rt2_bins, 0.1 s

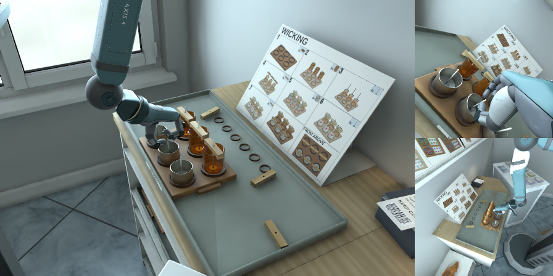R 427 151 77, 14 0 -99, 90 41 13, 6, tips 17 32 107, 18 62 108, 6 43 74. Camera 426 -598 627, 11 81 -58, 99 -13 0

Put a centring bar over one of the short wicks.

0 128 128 133 128 128 128 240 128 128 128 128 128 128 128 128 128
